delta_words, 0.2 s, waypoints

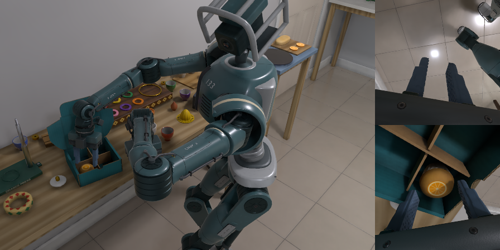R -349 906 979, -4 98 -21, 98 -1 -21, 60. L -116 828 862, 0 100 -2, 92 1 39, 28. Base. Camera 980, 2 59 80, 100 -4 0

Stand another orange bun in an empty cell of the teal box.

R right 13 up 30 away 18 tipaway 1 tipright 1 L right 0 B500500500
